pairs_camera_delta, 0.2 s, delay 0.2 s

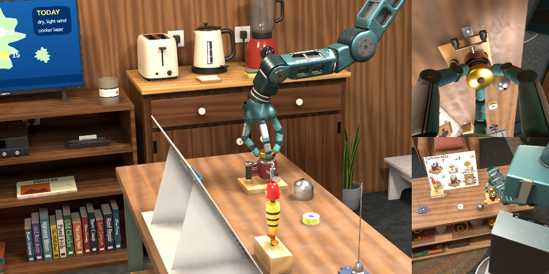R 174 41 1899, 20 96 20, 86 -8 -51, 44, tips 0 -31 152, 26 15 152, -27 15 152. Base. Camera 697, -3 -96 -29

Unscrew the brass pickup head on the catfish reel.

position x=+0 y=+0 z=+0 rotation rx=-1.3 ry=-33.7 rz=-9.7 grip=-15 thumb thumb_x=+0 thumb_y=+11 thumb_z=-4 index index_x=-15 index_y=-10 index_z=-7 middle middle_x=+13 middle_y=-8 middle_z=-5 | base forward=+0 left=+0 turn_left=+0.0
